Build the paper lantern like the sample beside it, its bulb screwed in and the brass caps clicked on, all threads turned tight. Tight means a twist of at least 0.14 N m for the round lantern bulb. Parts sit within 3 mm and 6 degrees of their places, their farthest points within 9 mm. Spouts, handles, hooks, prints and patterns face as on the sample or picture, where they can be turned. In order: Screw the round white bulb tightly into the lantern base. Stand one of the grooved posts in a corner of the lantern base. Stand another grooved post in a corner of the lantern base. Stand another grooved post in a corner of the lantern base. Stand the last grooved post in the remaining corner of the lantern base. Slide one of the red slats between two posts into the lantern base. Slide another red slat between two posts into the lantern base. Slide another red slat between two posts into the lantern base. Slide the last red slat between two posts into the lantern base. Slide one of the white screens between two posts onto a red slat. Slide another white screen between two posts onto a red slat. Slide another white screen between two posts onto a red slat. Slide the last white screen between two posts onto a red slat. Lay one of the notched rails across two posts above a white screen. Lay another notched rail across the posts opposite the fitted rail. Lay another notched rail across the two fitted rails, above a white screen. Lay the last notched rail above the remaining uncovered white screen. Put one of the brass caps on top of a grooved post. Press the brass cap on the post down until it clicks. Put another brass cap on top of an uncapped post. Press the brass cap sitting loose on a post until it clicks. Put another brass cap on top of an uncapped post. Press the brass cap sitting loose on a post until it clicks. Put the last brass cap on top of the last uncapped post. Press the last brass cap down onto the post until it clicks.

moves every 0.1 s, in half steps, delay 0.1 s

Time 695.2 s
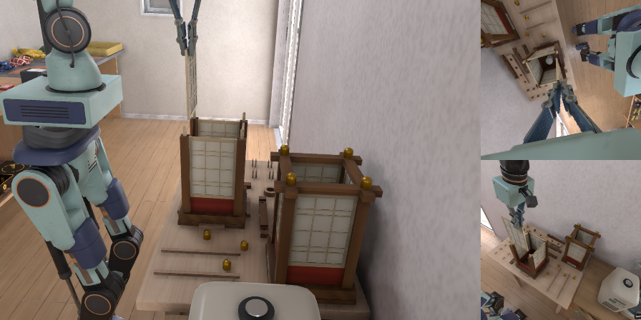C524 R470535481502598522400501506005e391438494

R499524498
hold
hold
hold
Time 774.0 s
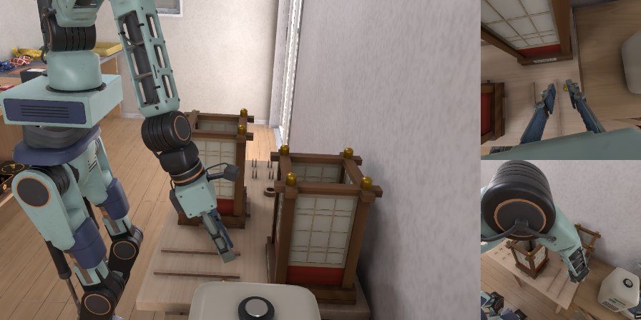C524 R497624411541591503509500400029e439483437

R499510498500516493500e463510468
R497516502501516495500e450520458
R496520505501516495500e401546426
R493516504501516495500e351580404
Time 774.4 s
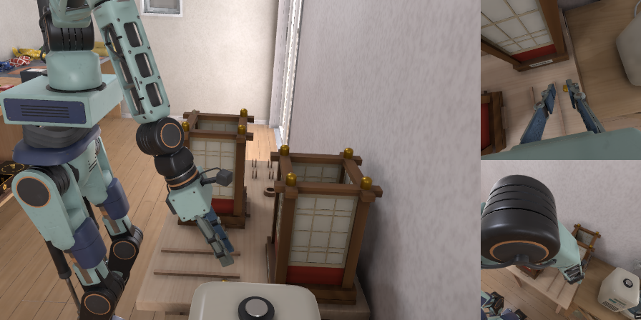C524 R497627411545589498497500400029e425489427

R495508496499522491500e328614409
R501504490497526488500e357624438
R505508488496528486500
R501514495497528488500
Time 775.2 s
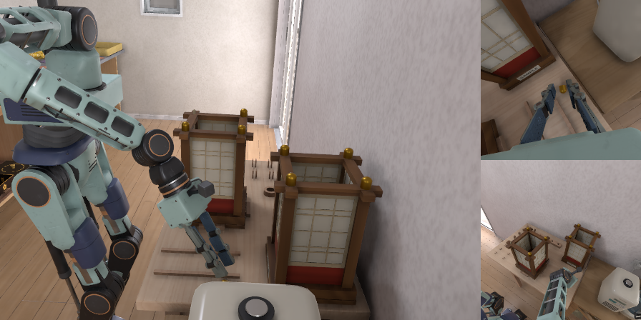C524 R495634410552582478461500408029e387529411

hold
hold
R494512501
R492524502
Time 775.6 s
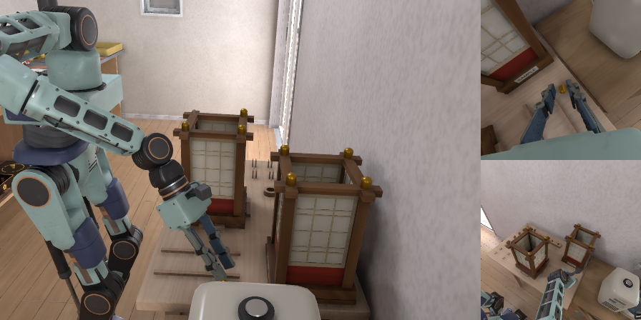C524 R495635410553582477460500408029e386530411

R494528501
R498526501
R500524500
R500522500
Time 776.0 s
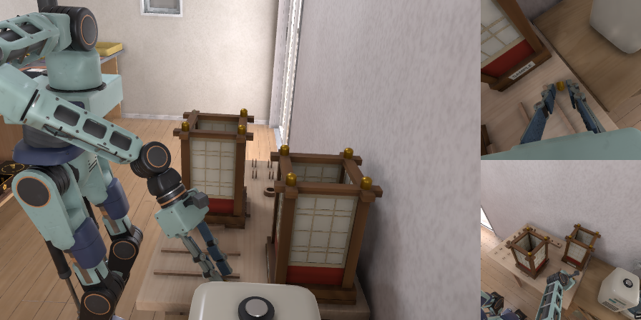C524 R494641410553582477460500408029e386535412

hold
hold
R500500500
R500500500500502500479
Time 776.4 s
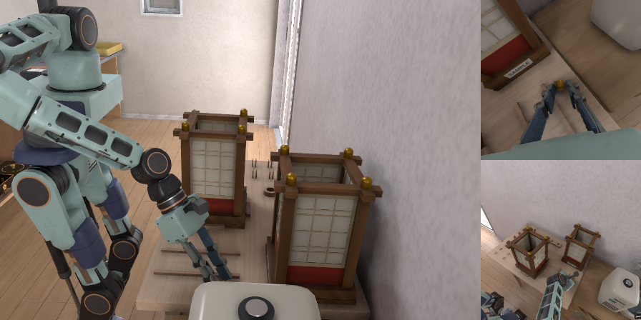C524 R494643410553582477460500408029e387536412

hold
R500500500500500500500
hold
hold
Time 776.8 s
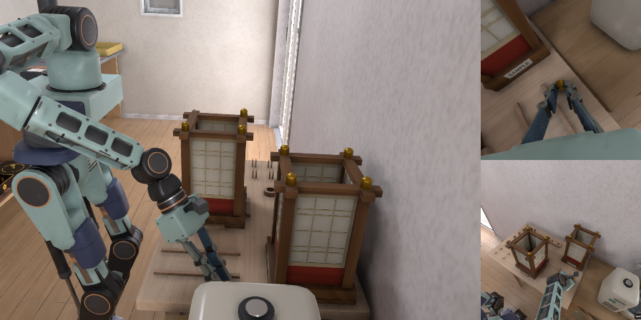C524 R494643410553582476459500409018e387536412

hold
hold
hold
R500478500e495482499
R498456504502500503500e501456497
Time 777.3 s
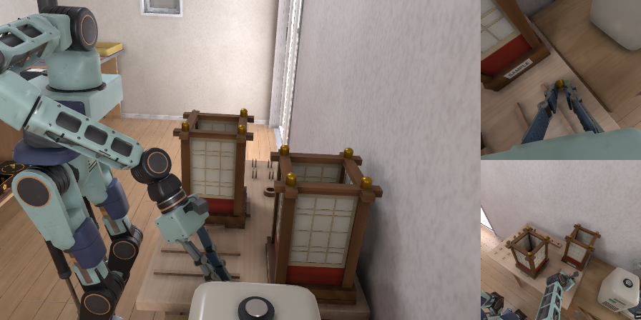C524 R494643410553582477459500409016e386535412

R486446520508506518500
R483458526511508523500
R493480516
hold
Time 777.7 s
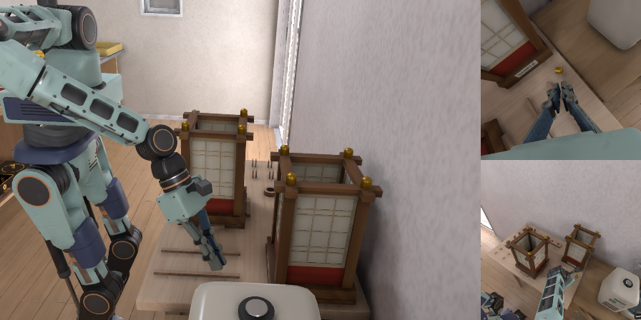C524 R492633414543588479456500410006e393520411

R500500500
hold
hold
hold
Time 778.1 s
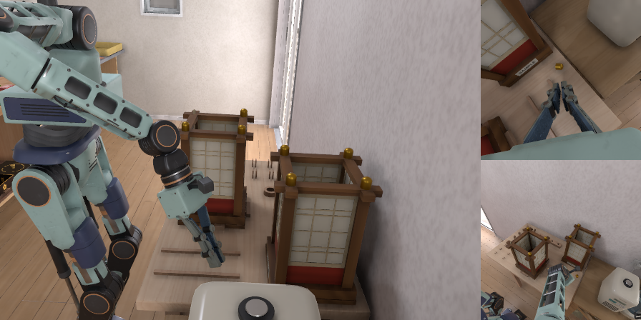C524 R491632414543588479456500410006e393519411

hold
hold
hold
hold
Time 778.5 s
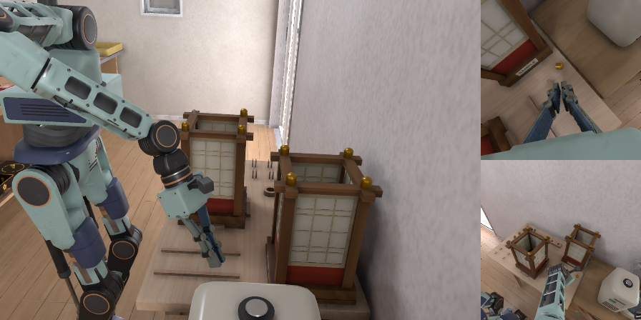C524 R491632414543588479456500410006e393519411

hold
hold
hold
hold
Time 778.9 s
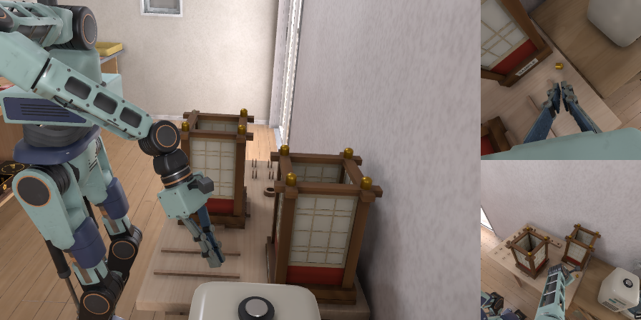C524 R491632414543588479456500410006e393519411

R499494505494486501532
R499488510489470502500
R500482516485460502500e508462505
R498482517483454503500e506460506
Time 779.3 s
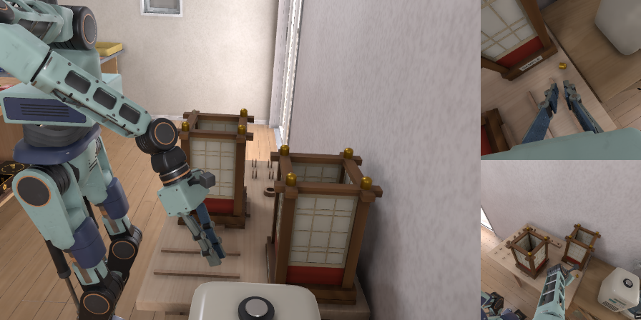C524 R491630416545587481474493404029e394514412

R500482516483450503500e515450510
R503486510486448504500e530438515
R511494503492448507500e572418527
R515502494498450513500e624400550
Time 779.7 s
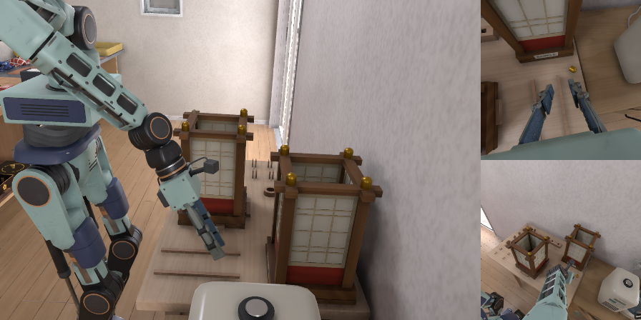C524 R492628418548587491513483402038e402501415

R518504487501460513500e661404577
R521502481500472512500e669428593
R521498481500476512500e646462590
R520502479499474514500e620492578
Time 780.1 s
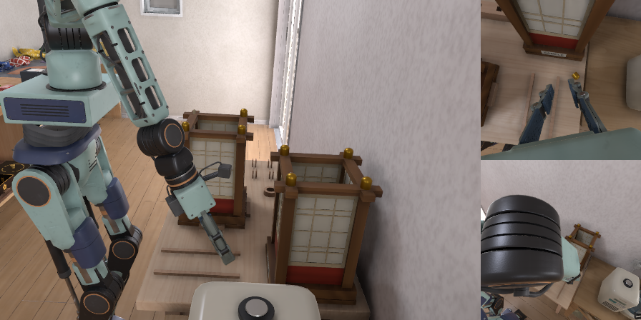C524 R497628415541591503539486409038e434486432

R525510471499468522500e613522570
R529518467498460529500e605548561
R532516463497456530500e590564551
R528518465495460526500
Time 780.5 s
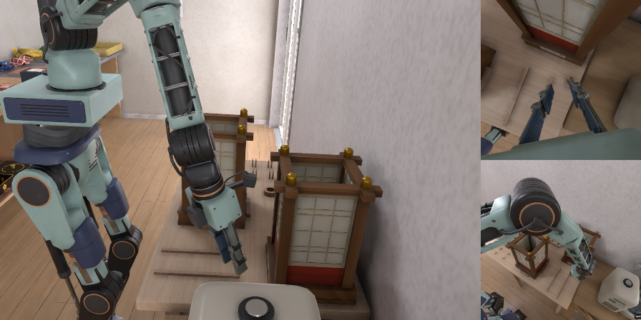C524 R503630407522597512565495424038e456495445

R523524472493468520500
R515524482494480513500
R507514491496490505500
hold
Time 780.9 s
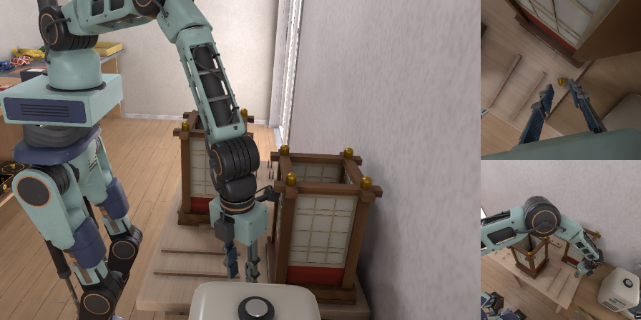C524 R507634403509599511577501436038e463505448

hold
hold
R500522500500512500500
R500540500500520500500
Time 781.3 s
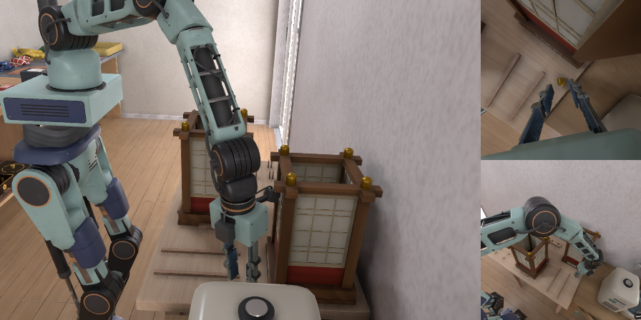C524 R507636403509599510575500434038e463507448

R500544500500514500500
R502534499499506498500
R500522500
hold
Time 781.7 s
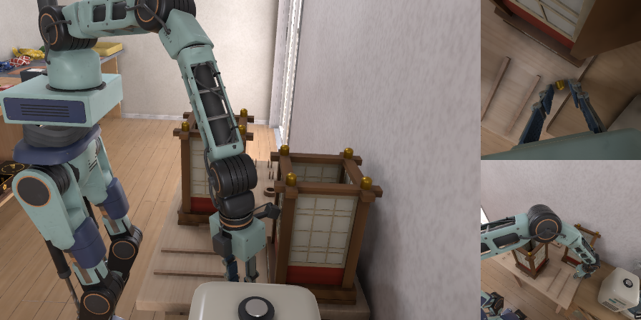C524 R507644403510599510571500429038e464512447

hold
R500500500500500500470
hold
hold
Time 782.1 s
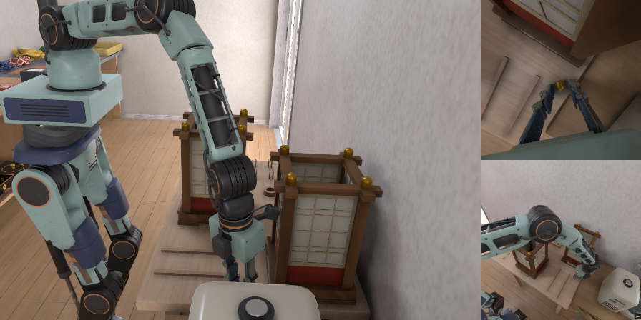C524 R507644403510599509571499429024e464512447

hold
hold
hold
hold
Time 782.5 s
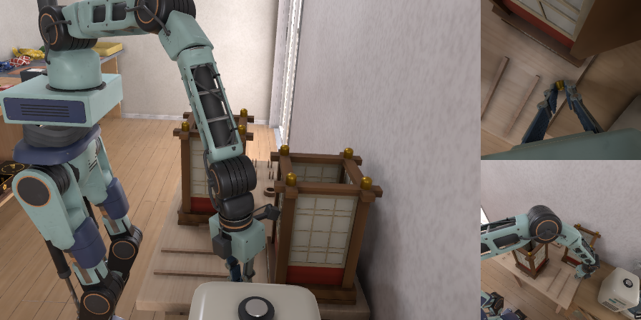C524 R507644403510599509571499429018e464512447

hold
R500474500
R500442500
R502408499
R500386500e493422527
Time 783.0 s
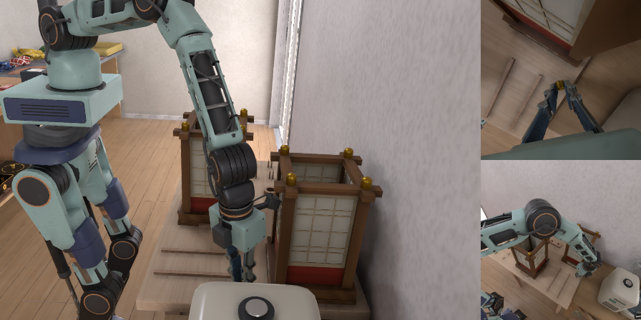C524 R507632403511599509570499429018e463502449

R500376500
R499376503
R494378510499496505500
R494380525493494509500
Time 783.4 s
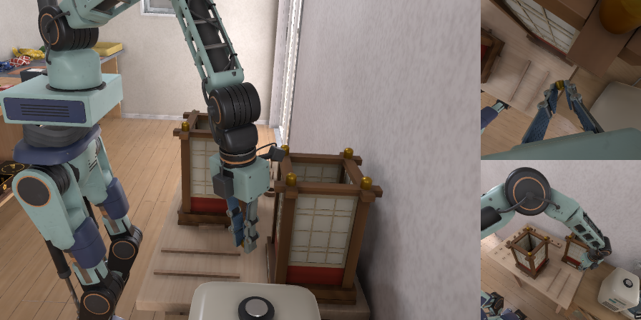C524 R506605404510599509571499430018e459484457

R486390543488492514500
R480398561481488518500e494424601
R473414581475484524500e494430624
R470432594471482526500e490442633
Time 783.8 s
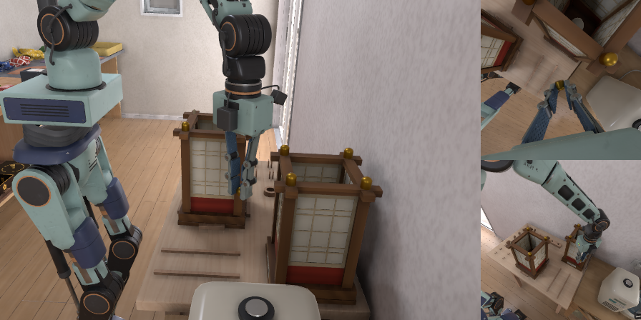C524 R502583417498600495577499436018e456466478

R465450602465480527500
R463464607462478530500
R463472615459478529500
R463474615458478527500
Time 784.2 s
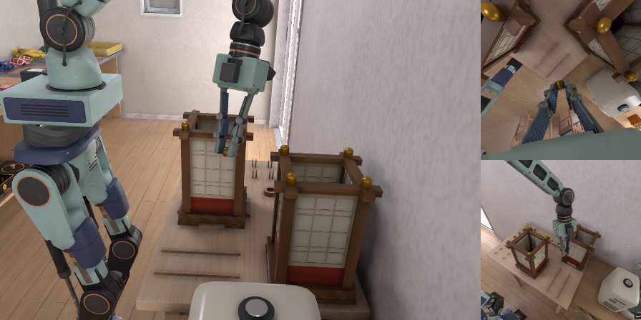C524 R494574441482592466586499450018e451458509

R462474613458478523500e463504642
R462474613457476521500e457516644
R463474615454478520500e452526635
R463474615453478518500e447536626
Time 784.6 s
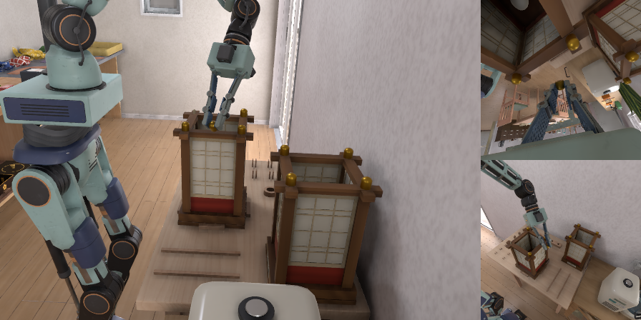C524 R486568465477573435594499466018e441460539

R465476614454478516500e443544620
R464476612454478513500e439552610
R465480614453478511500e436562605
R466488615454480509500e438574599
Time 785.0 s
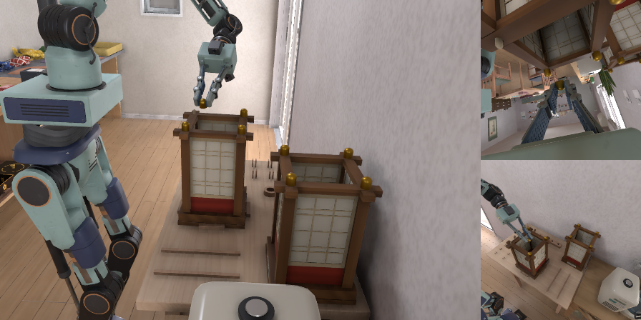C524 R478563490485544411599499483018e427471563

R466508613455480506500
R468528600458482504500
R479546563472488503500
R490554527488496503500
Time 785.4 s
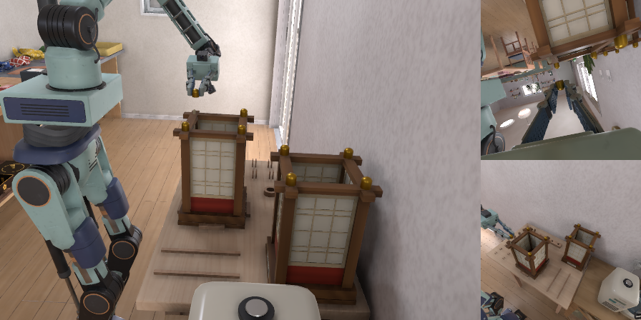C524 R472567511497515401600499497018e417490580

R499538505
hold
hold
hold
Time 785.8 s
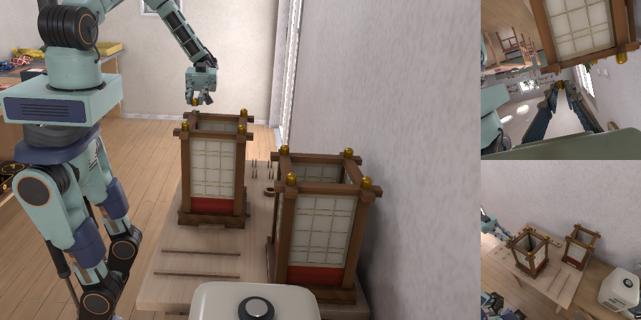C524 R472572512497514401600500497018e418494582

R498508501
R497514499
R497514499
R500512500
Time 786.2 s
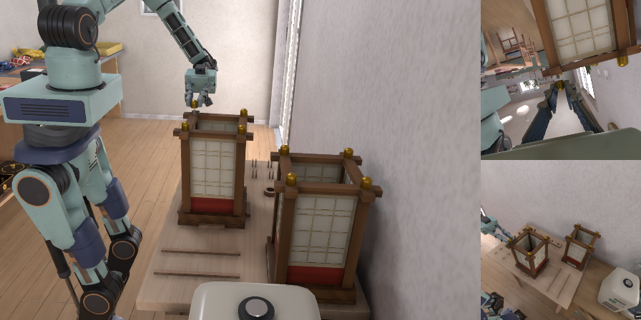C524 R471574512497514401600500497018e418496582

R500512500
R500512500
R500512500
R500510500
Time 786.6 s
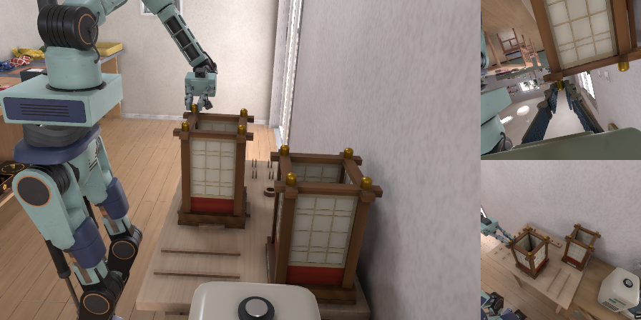C524 R471577512497514401600500497018e419498583

hold
R500502500
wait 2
R500502500500498500512
hold
